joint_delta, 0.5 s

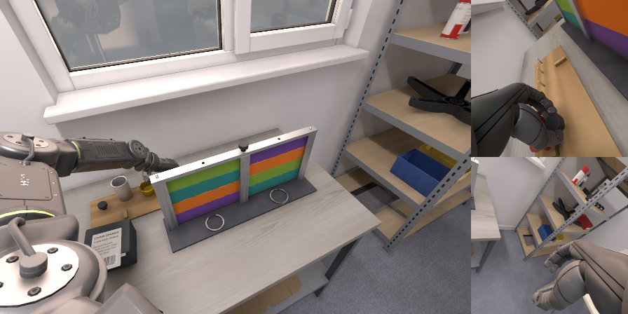R joints 105 76 -85 112 82 -75 32, 503 -332 392, -1 0 -100, 100 10 -1, 40, tips 13 12 105, 20 66 105, 5 65 105, -8 34 55, -18 33 50. L joints 62 79 -101 68 143 -24 -63, 457 554 52, 0 0 -100, -97 25 0, 23, tips 13 -21 104, 20 -57 105, 5 -57 106, -8 -35 49, -18 -34 44. Torso joints 740. Base. Head 34 41. Camera 122 49 668, 62 42 -66, 57 -82 0

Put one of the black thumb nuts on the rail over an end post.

R501500500500500499500501t500500500i500500500m500500500r500500500l500500499 L668561534654130385884485t500492498i500503499m500505499r500500500l500500500 B500500500 E500500
